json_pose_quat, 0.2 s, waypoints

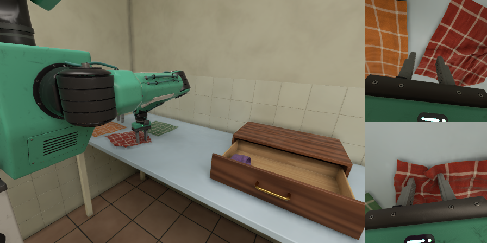R 585 85 13, 0 1 -100, -95 30 0, 43. L 614 301 98, 0 -1 -100, -17 -99 1, 40. Base. Camera -153 -611 462, 83 46 -31, 50 -87 4
{"right": {"position": [0.585, 0.085, 0.013], "rotation": [0.001, -0.591, 0.807, 0.002], "gripper": 0.043}, "left": {"position": [0.614, 0.301, 0.098], "rotation": [0.005, 0.996, -0.084, 0.002], "gripper": 0.040}, "base": [0.000, 0.000, 0.000]}

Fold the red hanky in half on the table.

{"right": {"position": [0.585, 0.085, 0.017], "rotation": [0.000, -0.591, 0.807, 0.003], "gripper": 0.044}, "left": {"position": [0.612, 0.294, 0.096], "rotation": [0.003, 0.956, -0.293, 0.004]}}
